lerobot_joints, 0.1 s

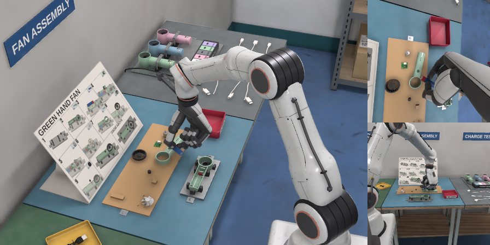R joints 39 29 95 -19 67 69, 535 -331 855, 33 50 -80, -50 -63 -60, 2, tips 24 49 155, 26 81 157, 9 64 89, -15 61 80, -31 59 72. Torso joints 467. Base. Camera 152 858 2018, 22 -73 -64, -96 -26 -2
{"j1.pos": 39.4, "j2.pos": 29.2, "j3.pos": 95.4, "j4.pos": -19.1, "j5.pos": 67.5, "j6.pos": 69.1, "grip.pos": 1, "thumb_x.pos": 24.1, "thumb_y.pos": 49.0, "thumb_z.pos": 154.6, "index_x.pos": 25.6, "index_y.pos": 81.2, "index_z.pos": 156.7, "middle_x.pos": 9.3, "middle_y.pos": 63.6, "middle_z.pos": 88.9, "ring_x.pos": -14.6, "ring_y.pos": 60.7, "ring_z.pos": 79.6, "little_x.pos": -31.1, "little_y.pos": 59.1, "little_z.pos": 72.1, "t1.pos": 466.6, "forward.pos": 0.0, "left.pos": 0.0, "turn_left.pos": 0.0}

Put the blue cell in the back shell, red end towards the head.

{"j1.pos": 36.8, "j2.pos": 29.7, "j3.pos": 94.4, "j4.pos": -25.7, "j5.pos": 76.6, "j6.pos": 85.0, "grip.pos": 0, "thumb_x.pos": 25.0, "thumb_y.pos": 57.1, "thumb_z.pos": 150.8, "index_x.pos": 26.6, "index_y.pos": 73.2, "index_z.pos": 152.9, "middle_x.pos": 9.2, "middle_y.pos": 63.6, "middle_z.pos": 88.8, "ring_x.pos": -14.9, "ring_y.pos": 61.1, "ring_z.pos": 79.3, "little_x.pos": -30.4, "little_y.pos": 59.1, "little_z.pos": 72.0, "t1.pos": 466.6, "forward.pos": -0.1, "left.pos": 0.1, "turn_left.pos": 0.0}
